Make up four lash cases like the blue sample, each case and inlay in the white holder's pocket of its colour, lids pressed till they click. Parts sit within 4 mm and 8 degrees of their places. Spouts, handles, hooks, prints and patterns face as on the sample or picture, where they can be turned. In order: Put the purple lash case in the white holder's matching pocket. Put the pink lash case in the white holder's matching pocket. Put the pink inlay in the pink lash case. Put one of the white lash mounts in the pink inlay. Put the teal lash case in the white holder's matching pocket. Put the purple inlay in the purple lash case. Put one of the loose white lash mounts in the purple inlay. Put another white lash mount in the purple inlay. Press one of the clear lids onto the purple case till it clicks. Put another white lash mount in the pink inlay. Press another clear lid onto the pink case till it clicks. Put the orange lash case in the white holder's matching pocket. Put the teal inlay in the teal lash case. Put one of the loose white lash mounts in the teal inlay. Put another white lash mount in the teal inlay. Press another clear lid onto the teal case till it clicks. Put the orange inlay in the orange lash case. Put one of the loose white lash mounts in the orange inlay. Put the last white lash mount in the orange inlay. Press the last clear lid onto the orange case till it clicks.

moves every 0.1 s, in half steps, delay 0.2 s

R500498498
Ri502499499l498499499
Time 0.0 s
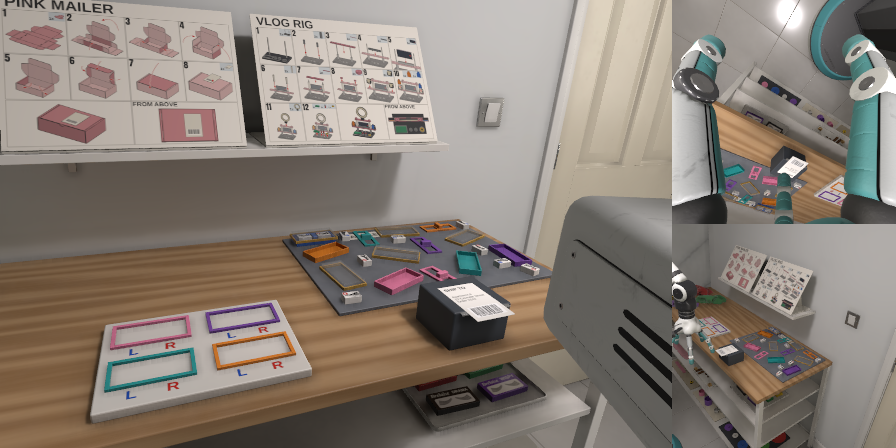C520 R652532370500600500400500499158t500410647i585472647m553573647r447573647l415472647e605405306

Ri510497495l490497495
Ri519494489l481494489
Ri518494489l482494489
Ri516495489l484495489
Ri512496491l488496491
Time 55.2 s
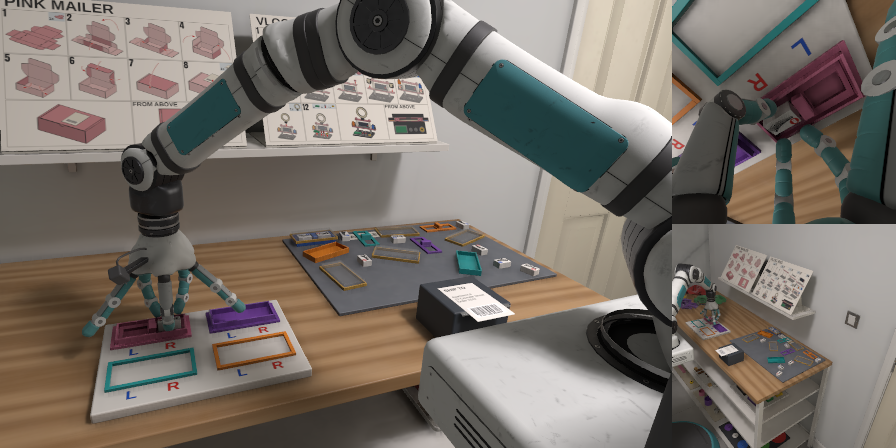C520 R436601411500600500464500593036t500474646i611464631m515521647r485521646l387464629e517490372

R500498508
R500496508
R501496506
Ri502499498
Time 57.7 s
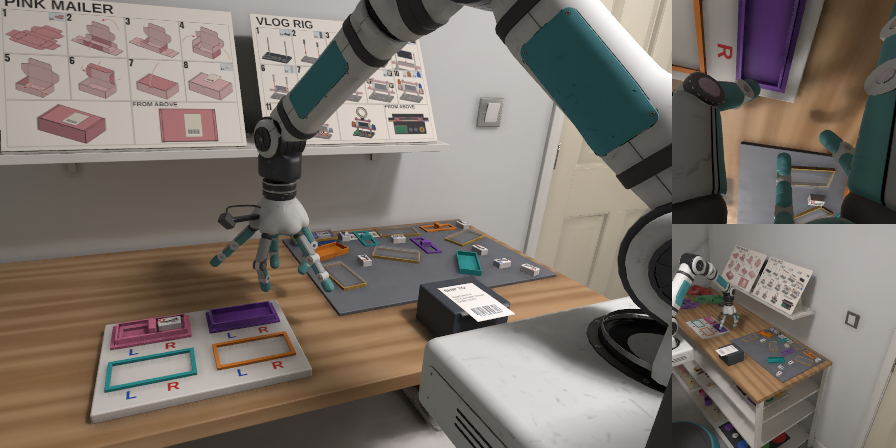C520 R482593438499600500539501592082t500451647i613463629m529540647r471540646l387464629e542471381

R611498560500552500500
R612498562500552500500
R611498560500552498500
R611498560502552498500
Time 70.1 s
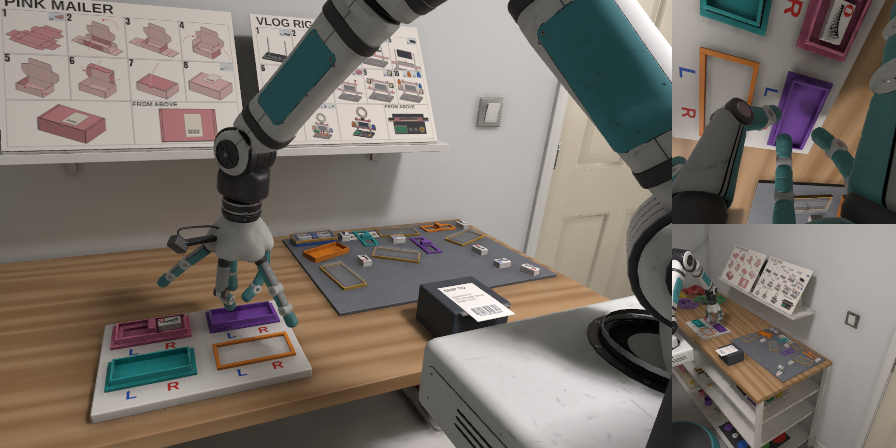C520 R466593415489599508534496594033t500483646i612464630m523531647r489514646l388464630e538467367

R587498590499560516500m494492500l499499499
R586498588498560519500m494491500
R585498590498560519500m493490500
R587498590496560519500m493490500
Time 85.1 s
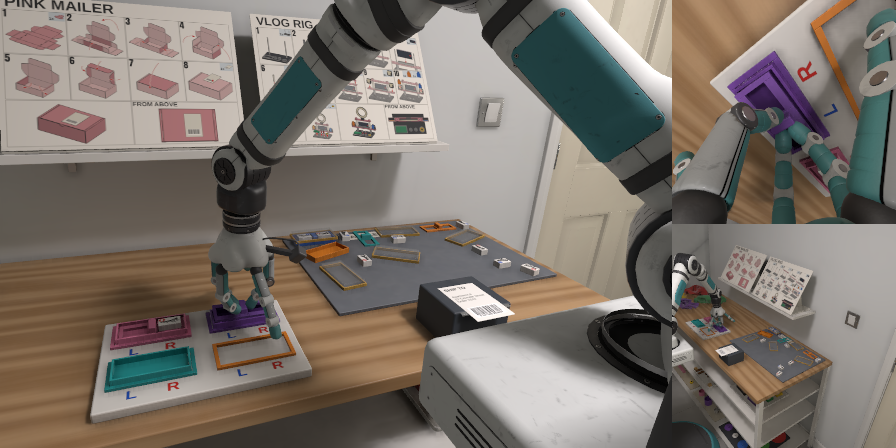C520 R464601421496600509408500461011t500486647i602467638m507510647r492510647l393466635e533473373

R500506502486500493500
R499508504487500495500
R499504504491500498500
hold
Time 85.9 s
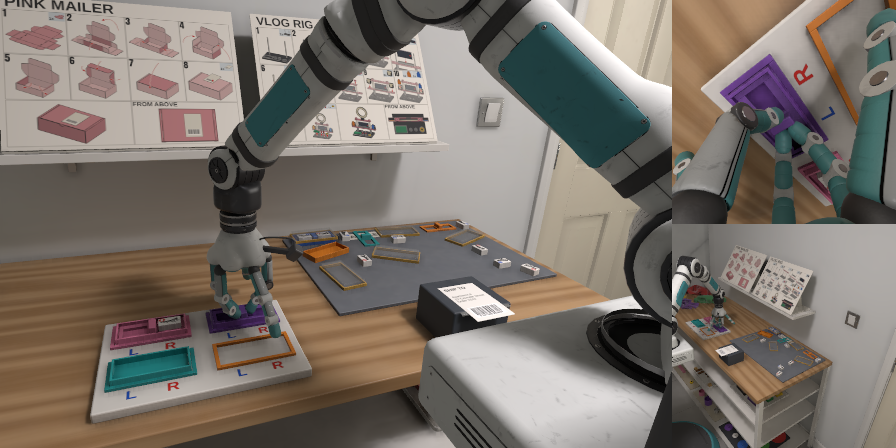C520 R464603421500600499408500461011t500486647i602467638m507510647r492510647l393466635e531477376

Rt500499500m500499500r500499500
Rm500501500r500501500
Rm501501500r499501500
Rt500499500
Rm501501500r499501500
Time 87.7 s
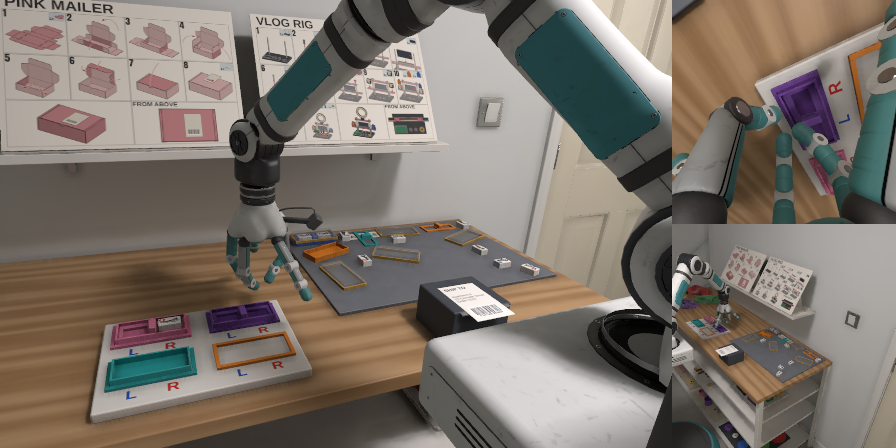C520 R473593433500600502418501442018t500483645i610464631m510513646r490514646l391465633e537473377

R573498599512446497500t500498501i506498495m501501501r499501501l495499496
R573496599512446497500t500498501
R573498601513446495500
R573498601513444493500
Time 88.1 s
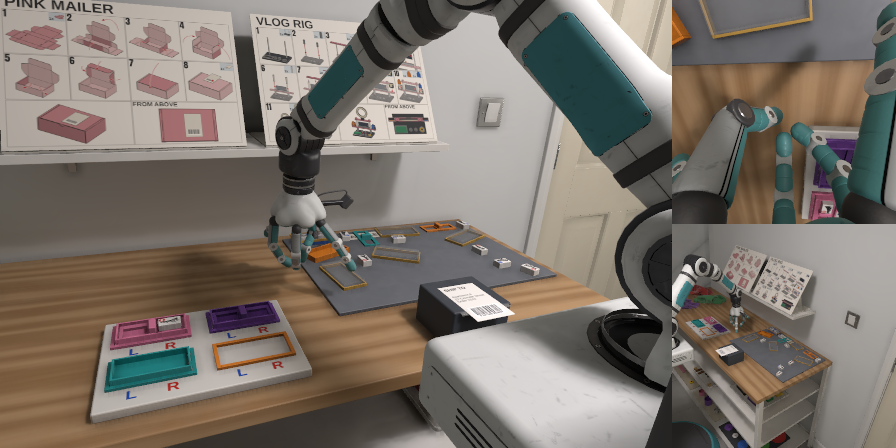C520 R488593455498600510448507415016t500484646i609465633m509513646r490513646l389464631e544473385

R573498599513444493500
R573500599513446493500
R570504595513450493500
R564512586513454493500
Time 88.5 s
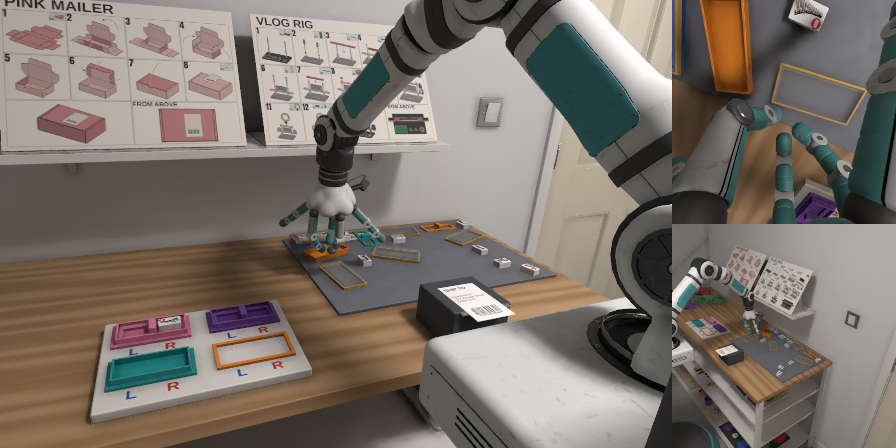C520 R503593477497598517487517402018t500483646i613463629m510513646r490514646l388464630e550475393

R546524560509466494500
R526532533505482495500
R511522512503492497500
hold
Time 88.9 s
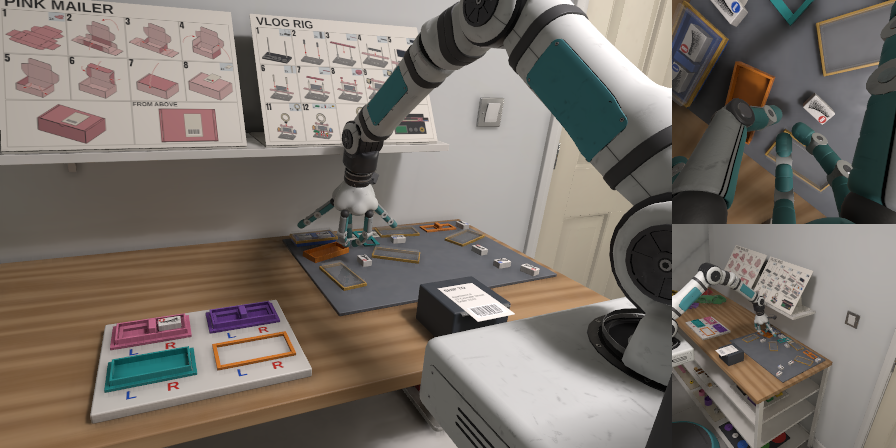C520 R514597493495597522516523404018t500483646i613463629m510513646r490514646l388464630e555480401

hold
R502498498
hold
hold
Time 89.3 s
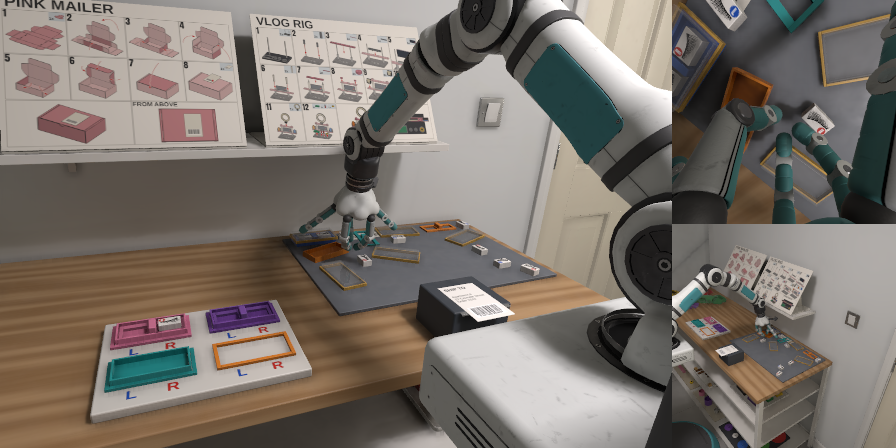C520 R515599494496597524518524405018t500483646i613463629m510513646r490514646l388464630e555482402

hold
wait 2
R512502510
R525506523502500502500
R531508530504500501500
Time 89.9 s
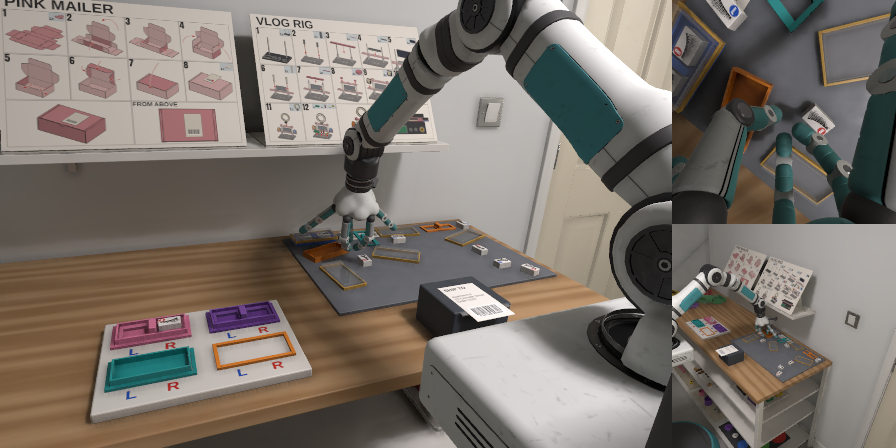C520 R515599494496597524518524405018t500483646i613463629m510513646r490514646l388464630e555482402

R528508525504500501500
R517518515
R507526505
R502520500
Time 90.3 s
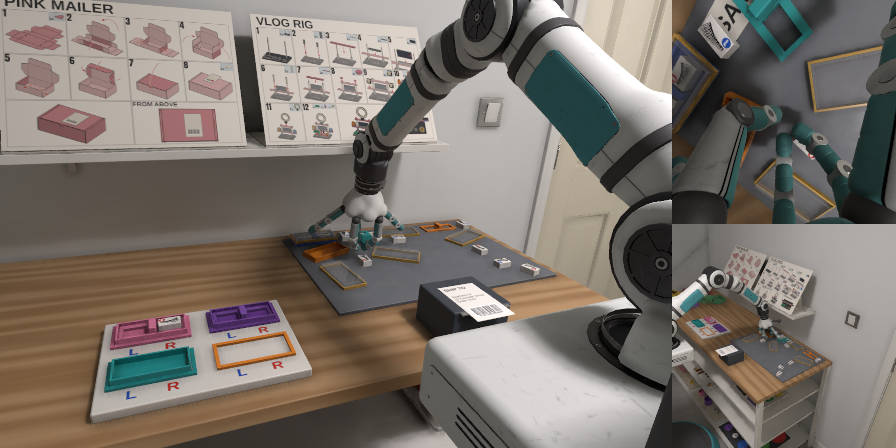C520 R520602500495597526518526405018t500483646i613463629m510513646r490514646l388464630e557484405

R501508496
R505500485498500500500
R506500472496500499500
R509500467494500499500
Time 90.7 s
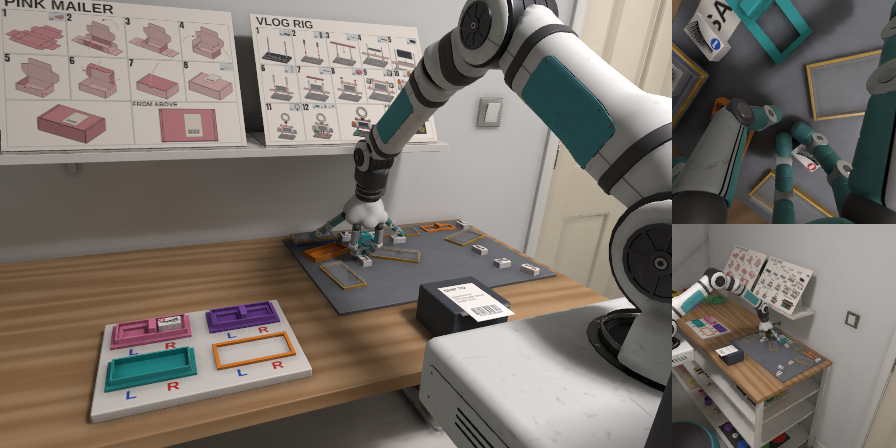C520 R521606500495597526518526405018t500483646i613463629m510513646r490514646l388464630e557487407

R507496468492500500500
R506482480
R502470489
R491472486
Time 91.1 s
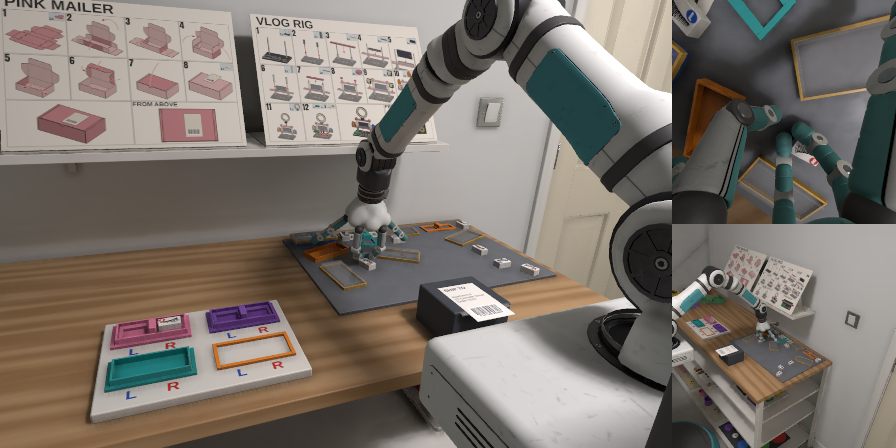C520 R522605493496598521518522404018t500483646i613463629m510513646r490514646l388464630e557484405

R478480476
R471486469
R474486473
R486492481
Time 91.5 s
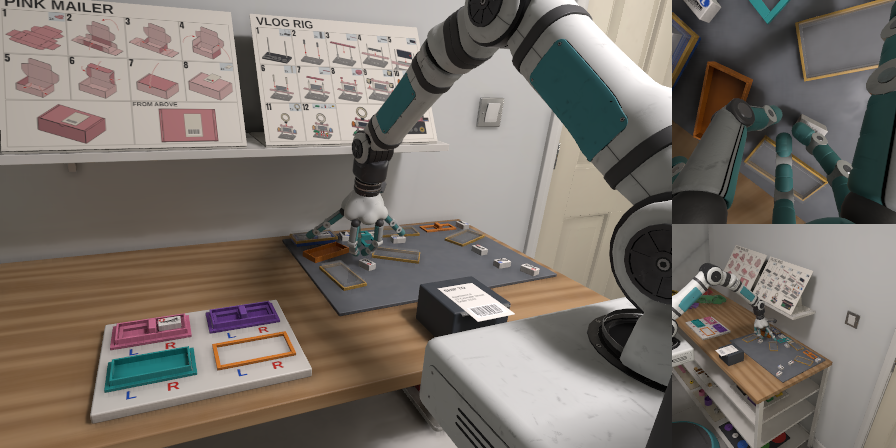C520 R519601490496598521518521404018t500483646i613463629m510513646r490514646l388464630e557480402

hold
R502498500
hold
R504498499500502500500t500498500m501502500r499502500
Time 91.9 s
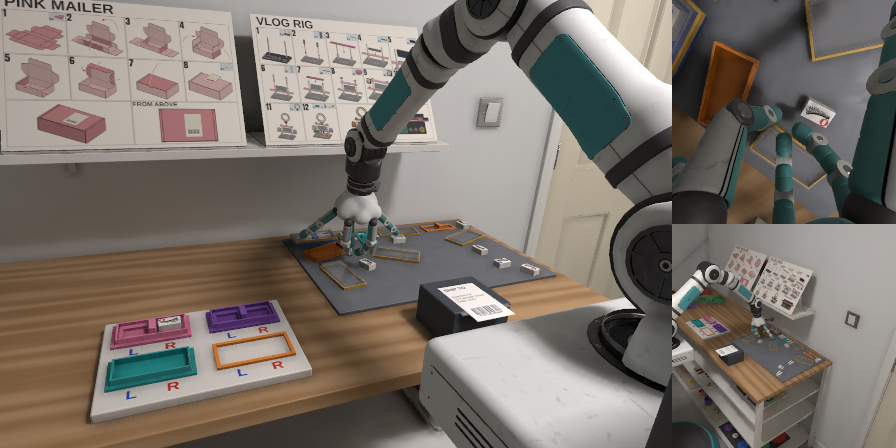C520 R516599487496598521518521404018t500483646i613463629m510513646r490514646l388464630e555479399

R505498497497516503500t500495500m503505500r497504500
R509498496493532506500t500491500m505508500r495507500
R516498497489550506500t500490500m506509500r494509500
R520498496485564507500t500489500m507510500r493510500
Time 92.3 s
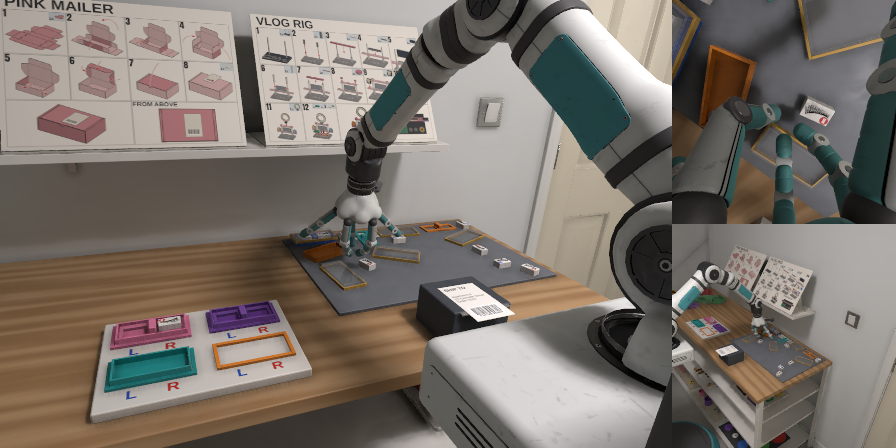C520 R516599486496598519510520402024t500480646i613463629m511516646r488516646l388464630e555479399

R523498493483572508500t500490500m507509500r493509500
R521498493483574506500
R521498493484572503500
R519498494486568501500
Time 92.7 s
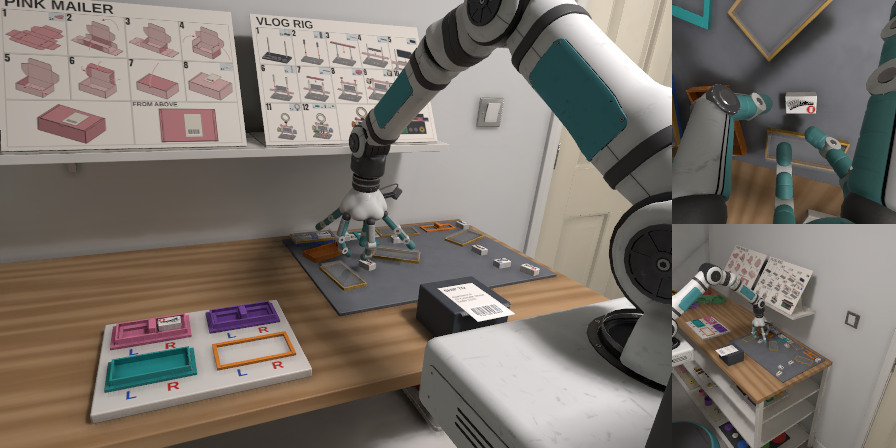C520 R520599485498599510463509408050t500467646i613463629m519527646r481527646l388464630e556480401

R517500494490554500500
R512502497494538499500
R507500496496520499500
R503498497
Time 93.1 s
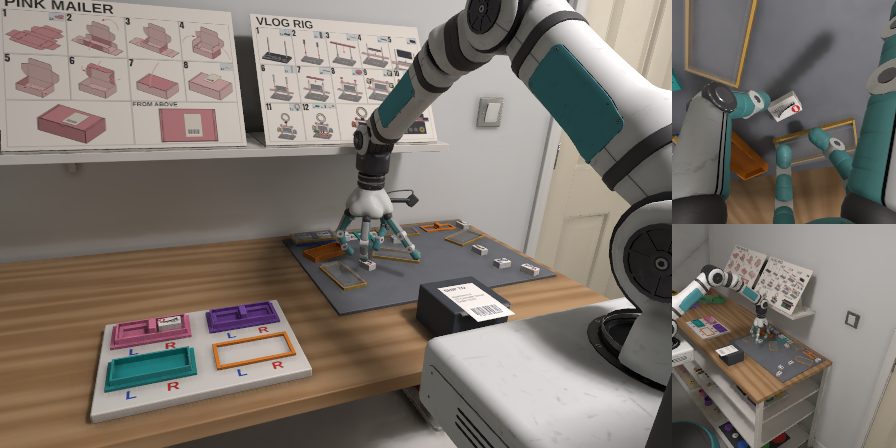C520 R523600484500600501426501433055t500465647i613463629m521529646r479529646l388464630e557482404

hold
hold
R502516500t500503500m498498500r502498500
R504532501500498502500t500507500m496495500r504495500
R504532501t500510500m494492500r506493500
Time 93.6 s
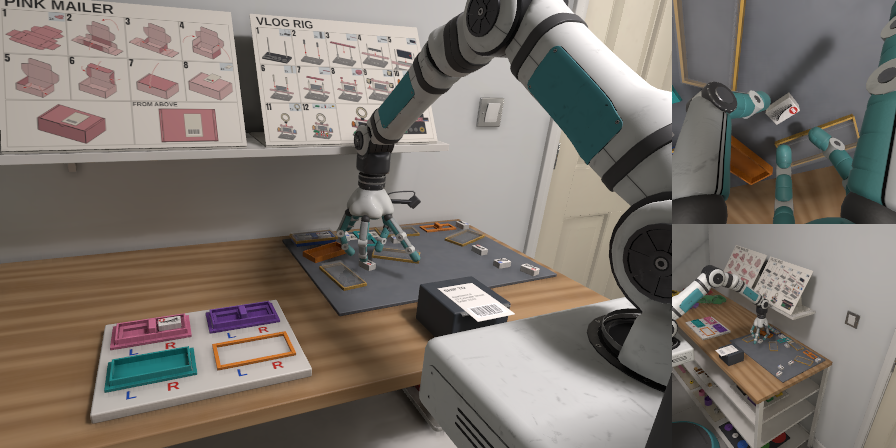C520 R524600484500600500422500437055t500465647i613463629m521529646r479529646l388464630e558483404

R504518499t500511500m494491500r506491500
Rt500511500m493490500r507491500
R502500498t500511500m493490500r507490500
Rt500505500m494491500r507491500
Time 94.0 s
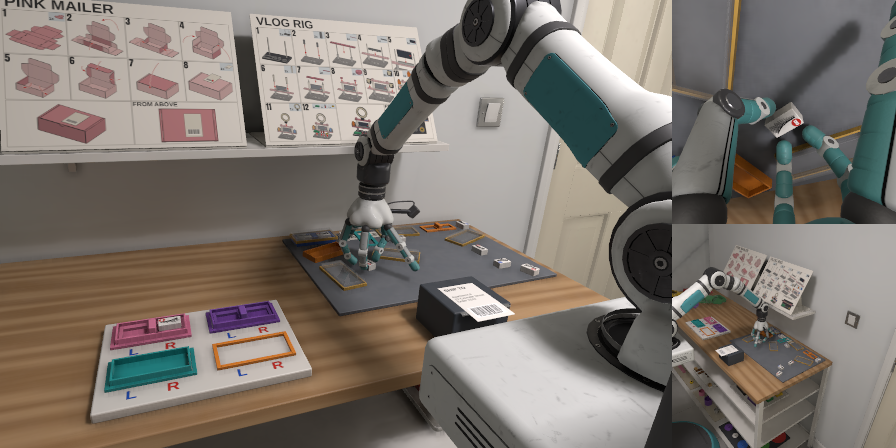C520 R524606484500600500423500436037t500475647i613463629m516522647r484522646l388464630e557486406

Rt500501500m499499500r500499500
Rt500504497i499500501m499498497r501498497l501500500
R504500499i497501503r500499498l503500502
Ri496501504l504501503
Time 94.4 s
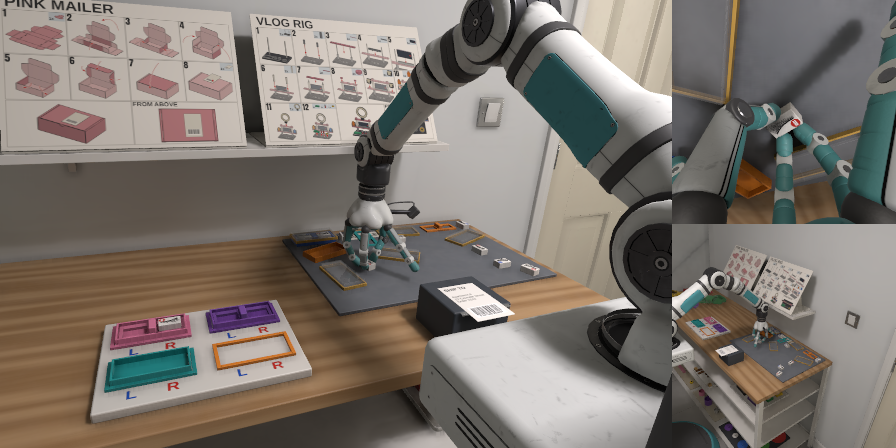C520 R524606484500600500423500436022t500480648i613463629m511515648r489516648l388464630e557486406

Ri496502504m500497499r500498499
hold
Ri497501502r500497499l498499498
hold
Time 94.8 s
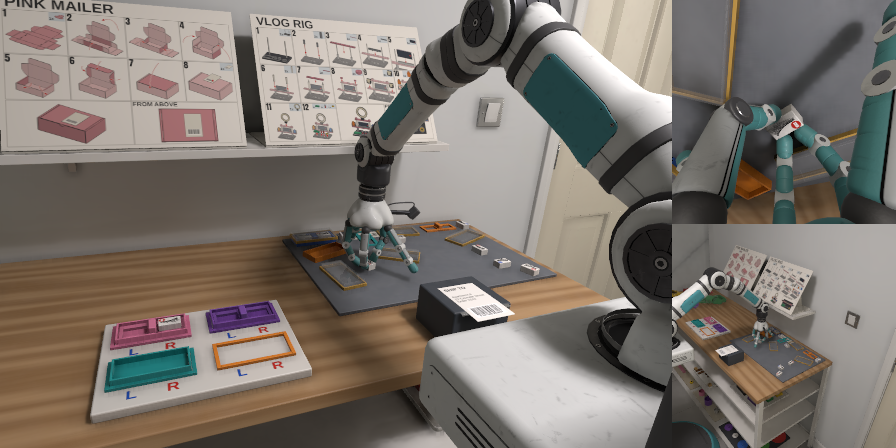C520 R524606484500600500423500436023t500482646i609464632m511516646r489517647l395466636e557486406

hold
R504480499i496501503
R501460496500502500500
R488442484500514500500
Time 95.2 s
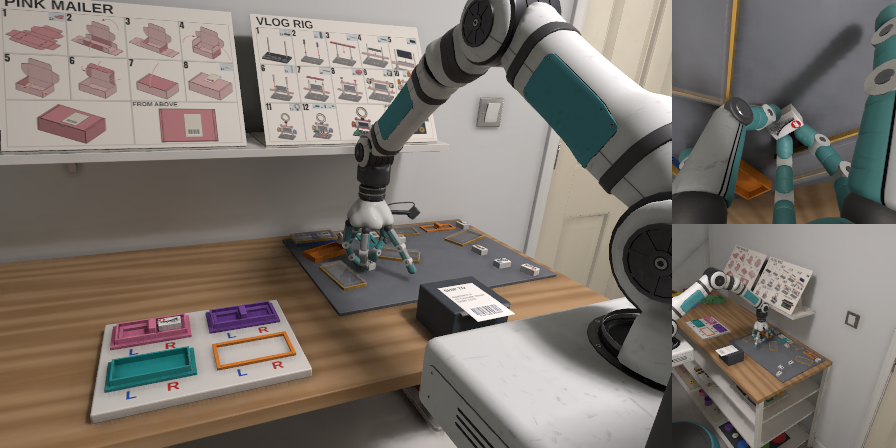C520 R524606484500600500423500436023t500482646i606466635m511516646r489516646l397466638e557486406

R472440467500528500500
R453454443500550500500
R437476426500568500500
R427490418500574500500
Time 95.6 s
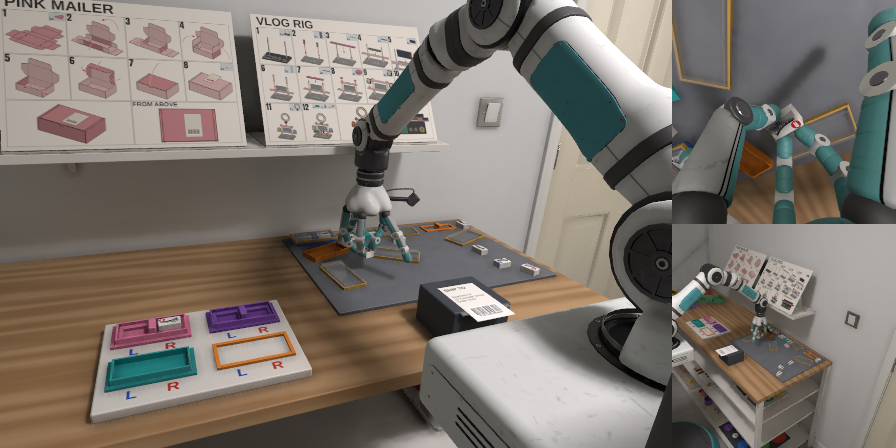C520 R521596481500600500417500445023t500481646i602467638m511516646r489516646l397466638e557480401

R427496416498576500500
R428498415498578500500
R429498417500578500500
R429498417500576500500i499500500m501497499r499497499l496499497
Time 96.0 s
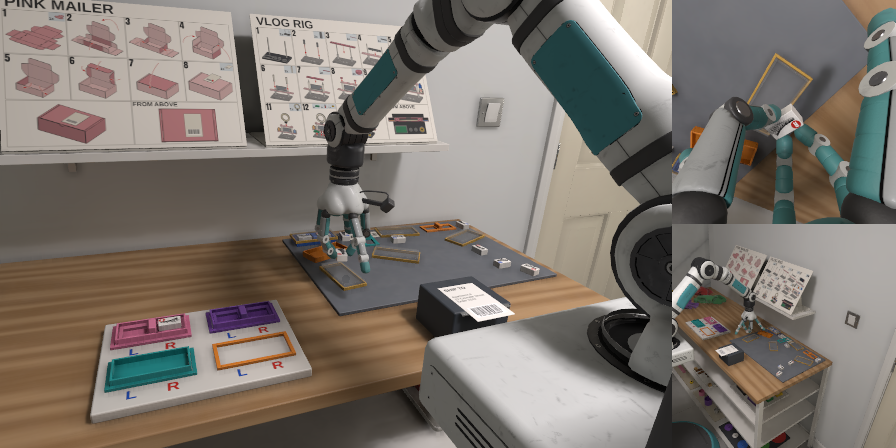C520 R506593464500600500400500494023t500481646i602467638m511516646r489516646l397466638e552474392

R428498415498576502500
R429498417498576502500
R431500417500576502500
R432502421500574500500
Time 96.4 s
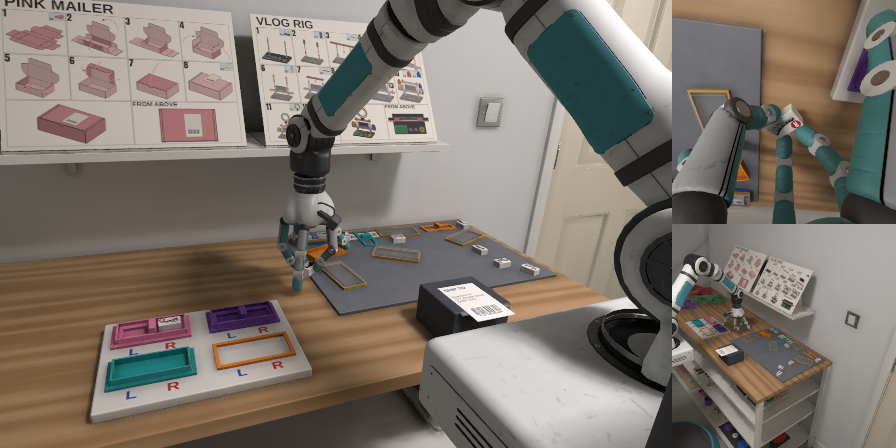C520 R490593446500600500413500549023t500481647i601467638m511516646r489516646l396466637e545471384

R437506426498568500500
R455516444498552502500
R474522465500532502500
R490516484500516500500
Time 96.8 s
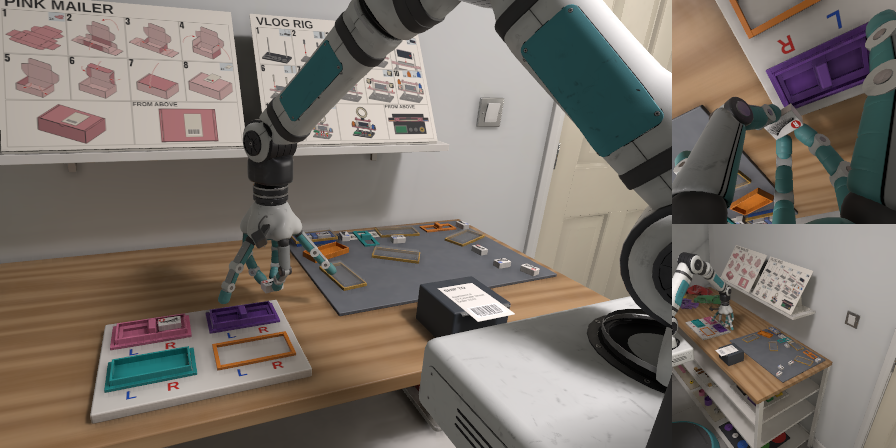C520 R475594429501600500450500587023t500481647i601467638m512516646r488516646l394465635e539471377

hold
hold
hold
R502502498
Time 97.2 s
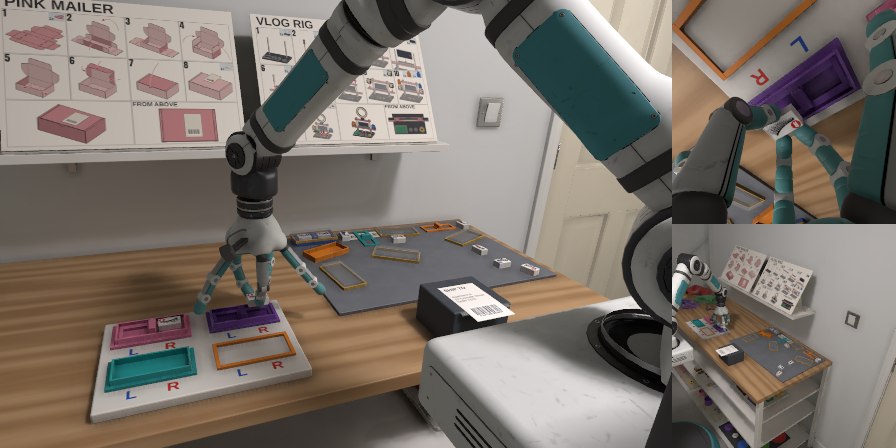C520 R471598425501600500465500594023t500481647i601467638m512516646r489516646l394465635e536473376

R501508496
R501512496
R503512497
R504510499
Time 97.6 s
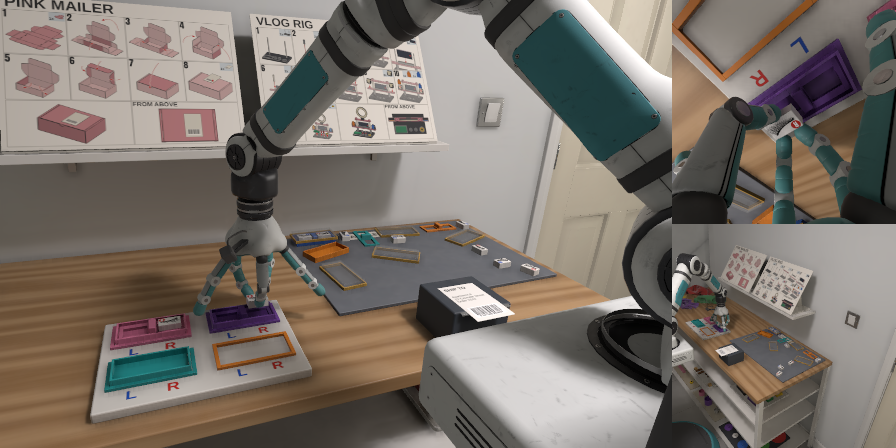C520 R471598424500600500464500593023t500481647i601467638m512516646r489516646l394465635e535473376

R502508500
R502504500
hold
R502498500
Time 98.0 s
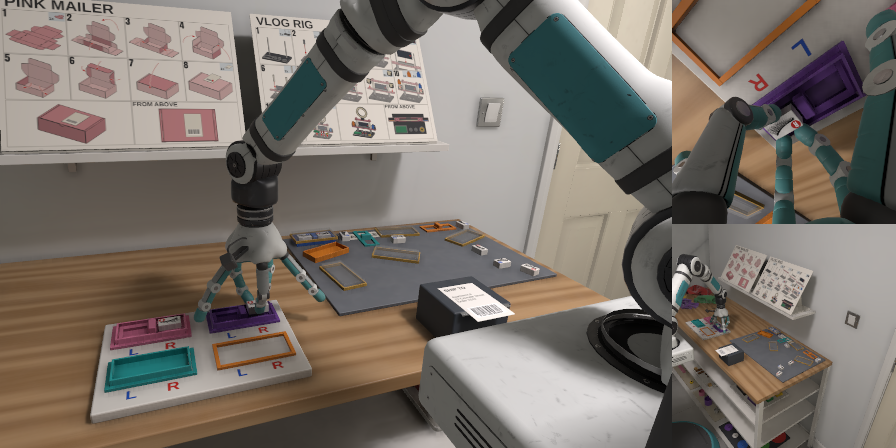C520 R471601424501600500464500593023t500481647i601467638m512516646r489516646l394465635e534474377

R502498500
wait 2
R503500497t500502499m500499500r499499500
Rt500501500m500499500r500499500
Rt500499500m500501500r500501500
Rm501501500r499501500
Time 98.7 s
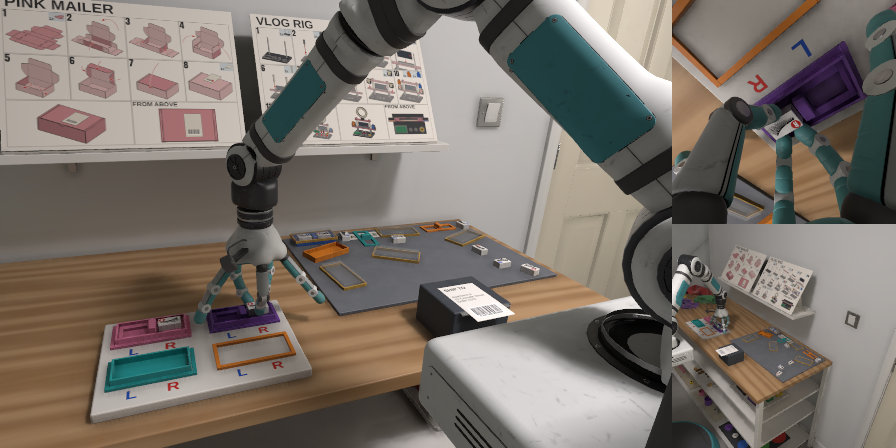C520 R471602424500600500464500593023t500481647i601467638m511516647r488516646l394465635e534475377

Rt500499500
Rt500499500m502501500r498501500
Rt500498500m502502500r498502500
Rm501501500
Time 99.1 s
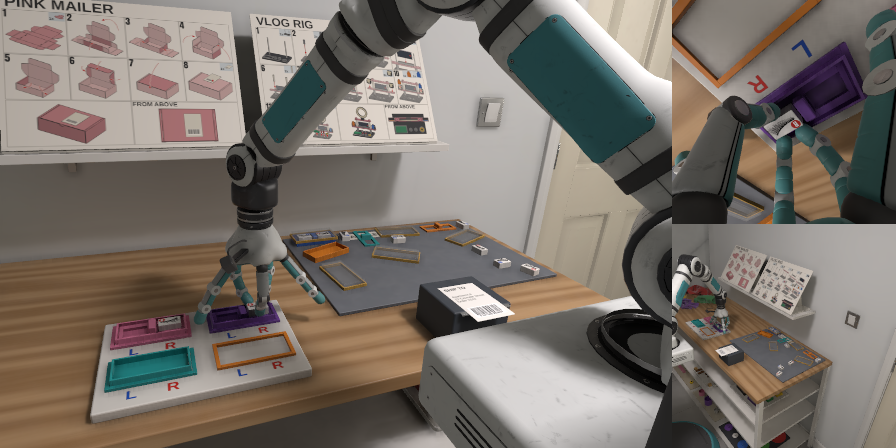C520 R471602424501600500464500593026t500480647i601467638m512517647r488517647l394465635e534475377

R502496498t500499500r501500500
R502480498t500495500i501500499m502502500r499502500
R506464501500504500500t500494500i506498496m502503500r498503500l496499497
R527458513500520500500t500496500i508498495m502503500l495499496
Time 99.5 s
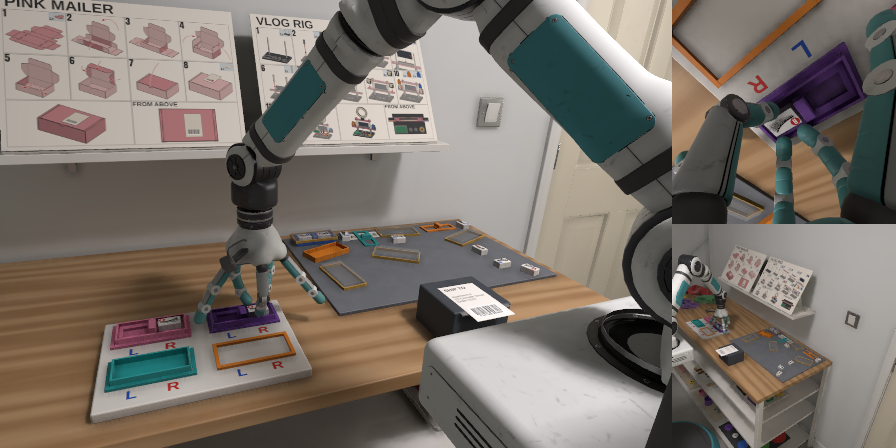C520 R471602424501600500464500593029t500478647i601467638m513518647r487519647l394465635e534475377

R553462525500540500500i509497494
R576474541500558500500i505498495l496499496
R592488548500570500500i503499497l497499497
R599496550500574500500i503499497
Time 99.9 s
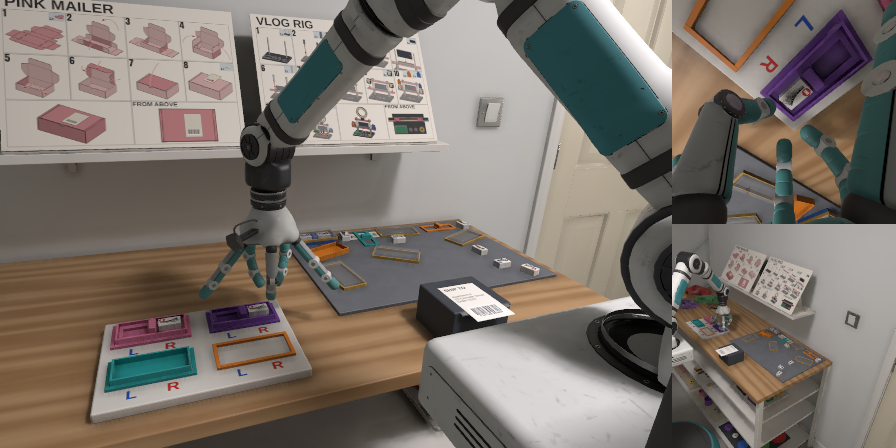C520 R478594428500600500484500599037t500473647i610464632m516521647r485522647l390465632e539470376

R598498548502576500500i503499498
R596498549502576500500i504499496
R596498549500576500500i502500498
R597498551500576500500
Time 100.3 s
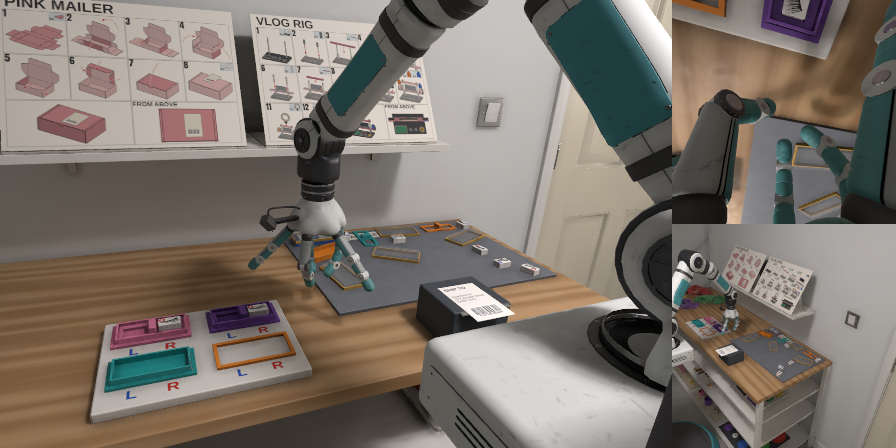C520 R498593439500600500539500592037t500473647i611464631m516521647r485522647l388464630e549466379

R599498550500574500500
R599498550502574500500
R597498551502576500500
R597498551500576500500
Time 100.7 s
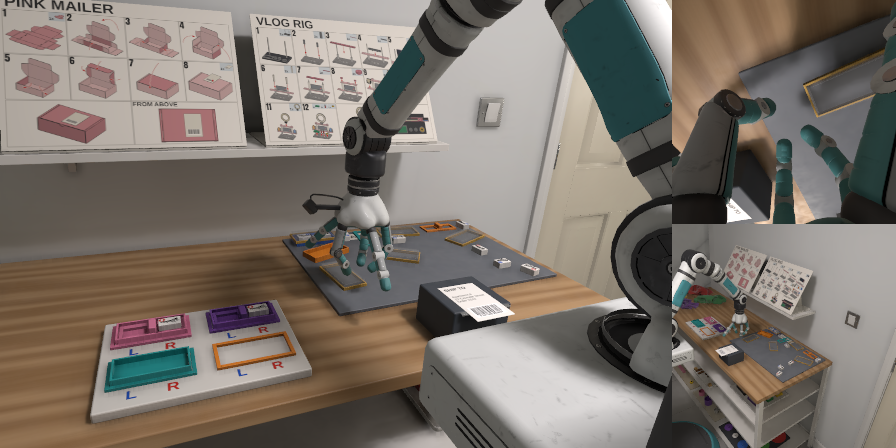C520 R519593450500600500582500557037t500473647i613464629m516521647r485522647l388464630e558464383

R597498551500576500500
R597500551500576498500
R598500548500574498500
R598498548502574500500
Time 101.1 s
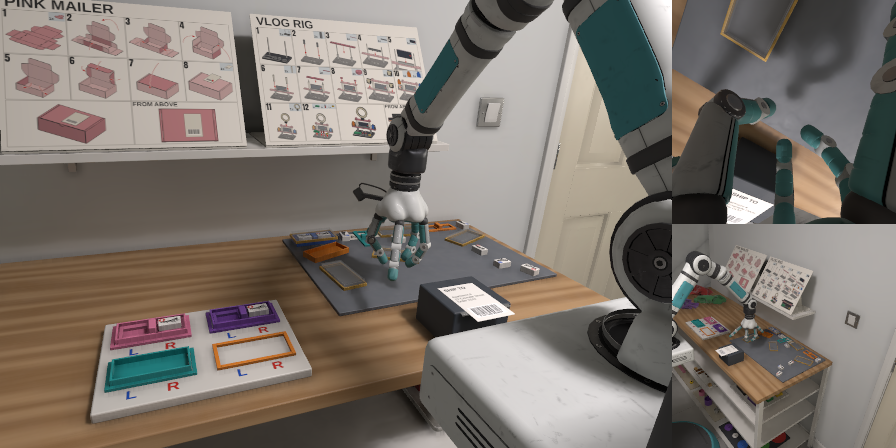C520 R539593461499600500600501503037t500473647i613464629m516521647r485522647l388464630e566464387

R596498549502576500500
R597498551500576500500
R597498551500574500500
R601498552500572498500
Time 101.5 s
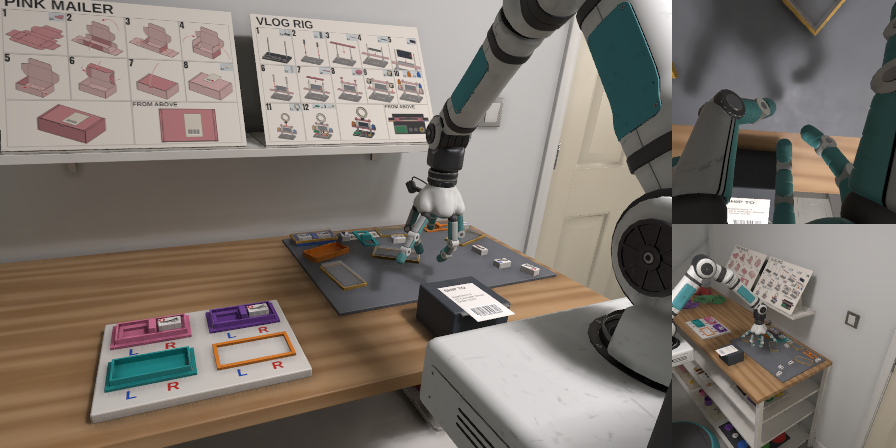C520 R560593472499600500586500449037t500473647i613464629m516521647r485522647l388464630e574466393

R608498552500566498500
R611498552502552500500
R613500549502538500500
R608506544500520498500
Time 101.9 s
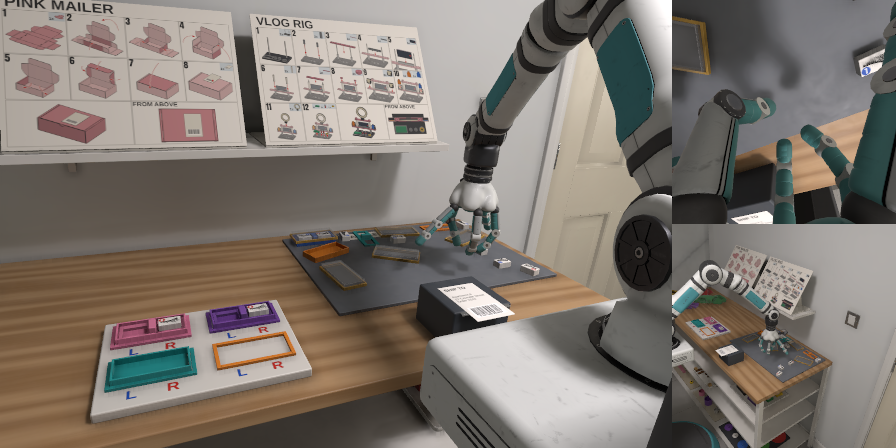C520 R583593483499600500550500413037t500473647i613464629m516521647r485522647l388464629e583471399

R598514538
R569526524502500500500
R535534511
R511524502
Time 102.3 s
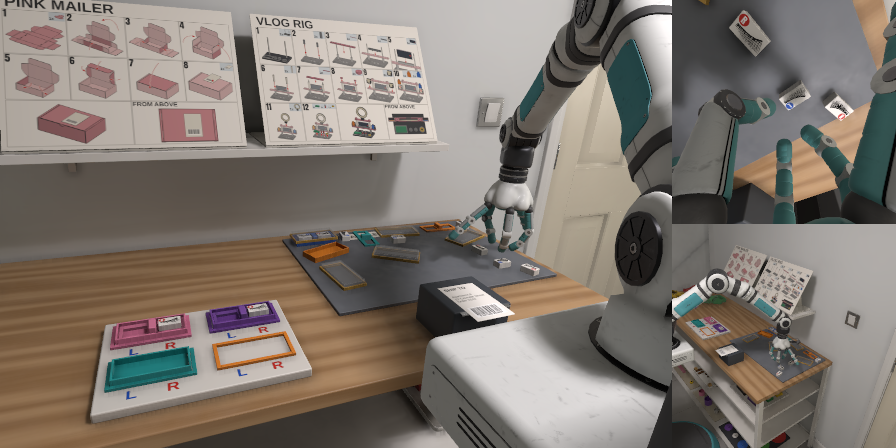C520 R605596493500600499538500408037t500473647i613464629m516521647r485522647l388464630e593478406

R502508500
hold
hold
hold
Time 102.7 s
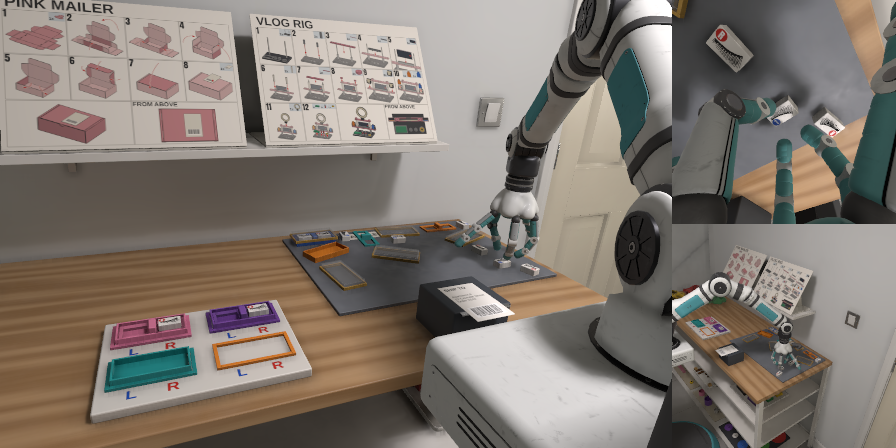C520 R607600493499600500538500408037t500473647i613464629m516521647r485522647l388464629e595482408

hold
R498498498
R497498497
R497498497
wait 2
